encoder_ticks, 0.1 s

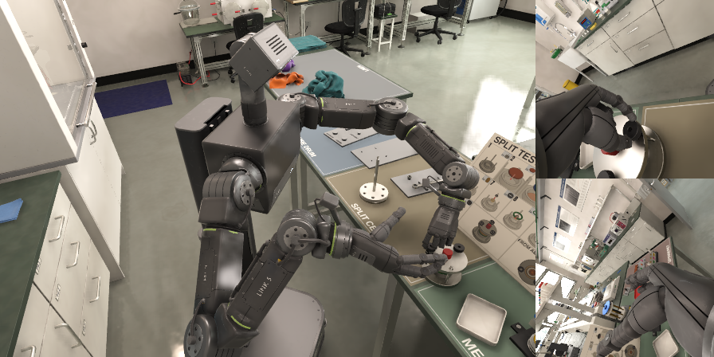R joints 16 54 19 142 49 -67 132, 476 -272 409, 69 73 5, 71 -65 -27, 81, tips 13 -10 103, 18 89 104, 3 90 105, -11 90 102, -24 88 86. L joints 84 25 -95 74 121 -61 -65, 538 22 96, 0 -1 -100, 21 98 -1, 5, tips 2 -26 104, 24 -51 105, 6 -38 58, -8 -35 52, -18 -34 47. Torso joints 743. Base. Camera 434 -729 852, -36 72 -60, 92 39 -8
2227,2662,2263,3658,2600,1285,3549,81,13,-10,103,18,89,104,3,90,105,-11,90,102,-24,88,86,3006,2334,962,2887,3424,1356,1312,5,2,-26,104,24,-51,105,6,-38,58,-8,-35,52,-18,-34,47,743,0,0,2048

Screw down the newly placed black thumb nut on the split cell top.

2227,2662,2263,3657,2600,1285,3549,81,13,-10,103,18,89,104,3,90,105,-11,90,102,-24,88,86,3005,2332,962,2885,3424,1355,1311,0,-2,-27,104,27,-51,105,6,-38,58,-9,-35,51,-17,-34,47,743,0,0,2048
